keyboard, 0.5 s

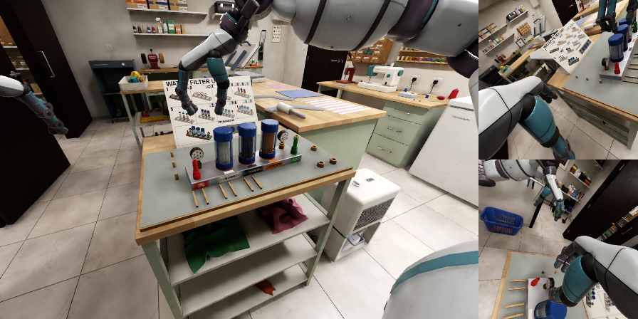R -87 131 468, -1 100 1, -99 -1 13, 48, tips 22 24 153, 34 92 155, 9 93 154. L -445 164 343, 1 100 1, -14 1 -99, 119, tips 21 14 152, 30 -130 154, 6 -130 154. Camera 390, 0 52 85, 100 0 0

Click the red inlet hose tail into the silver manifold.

R> d22 r38 w10 k1 z2
